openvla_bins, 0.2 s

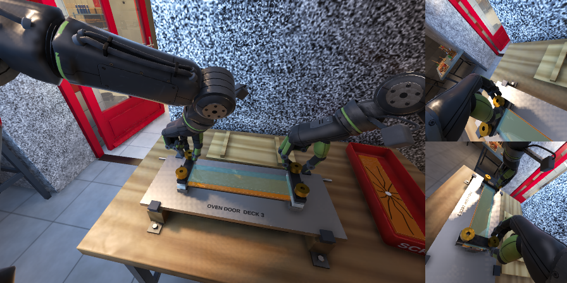R 206 61 421, 1 80 60, -90 -26 35, 18, tips 14 31 124, 24 65 125, 6 62 125, -10 40 64, -21 39 58. L -63 32 459, -1 81 59, 72 41 -56, 22, tips 16 -27 124, 24 -64 126, 6 -63 125, -10 -40 66, -21 -39 59. Base. Camera 430, 0 -80 -59

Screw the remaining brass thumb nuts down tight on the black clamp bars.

128 127 128 127 185 171 7 128 122 132 129 130 129 128 131 130 128 128 126 128 128 128 129 128 128 128 185 168 9 129 116 123 127 135 125 128 135 125 128 128 127 128 128 126 128 128 128
